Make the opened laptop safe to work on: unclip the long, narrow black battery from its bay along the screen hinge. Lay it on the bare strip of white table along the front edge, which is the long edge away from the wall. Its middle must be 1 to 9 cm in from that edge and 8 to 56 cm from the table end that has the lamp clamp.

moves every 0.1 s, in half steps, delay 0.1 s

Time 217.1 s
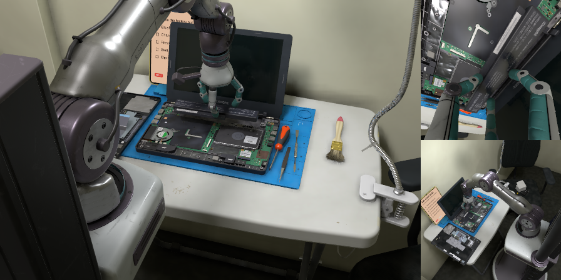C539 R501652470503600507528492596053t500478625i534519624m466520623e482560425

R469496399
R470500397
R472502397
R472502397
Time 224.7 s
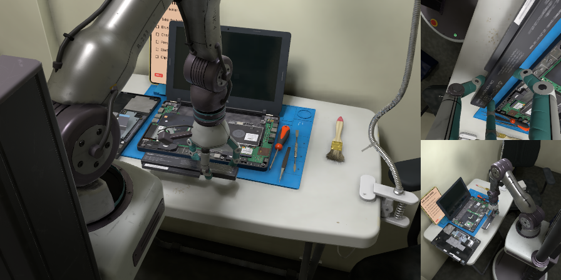C539 R497658422500600500527500596056t500483624i538522624m463521623e489545411

R496532483
R498526491
R499520496
R500514500
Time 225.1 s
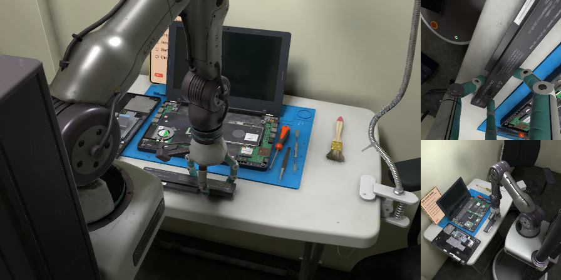C539 R496665419500600500528500596056t500483624i538522624m463521623e493552414

R500508500
R500504498
hold
hold
R502500500500502500500t500513494i498499500m502499500
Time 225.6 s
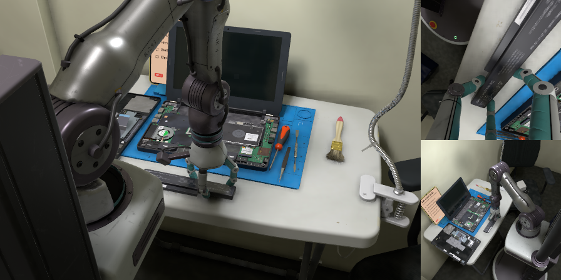C539 R496666419500600500528500596056t500483624i538522623m463522623e493553414

R502498502t500500501i499500500m501500500
R502498502t500498500i502501500m498501500
R502496502t500497499i504502500m496502500
R502492500t500486498i510506500m490506500
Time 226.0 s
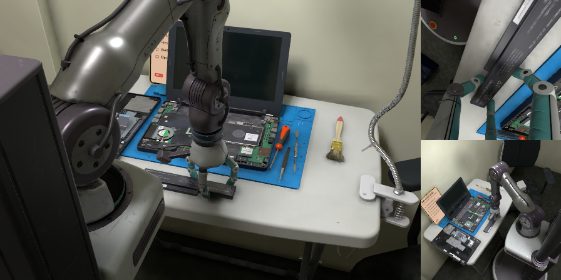C539 R497666420500600500529500596058t500481625i538522624m463522623e493553414

R500482500t500463496i521512499m478513498
R500466498t500455497m480511499
R500450498t500466499i512507499m488507499
R500436498t500484500
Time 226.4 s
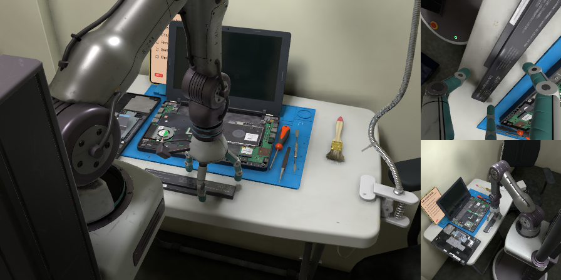C539 R497660420500600500529500596115t500441623i558533623m442534623e491546411

R500430500t500495500
R500442500
R500458498t500499500
R502478498
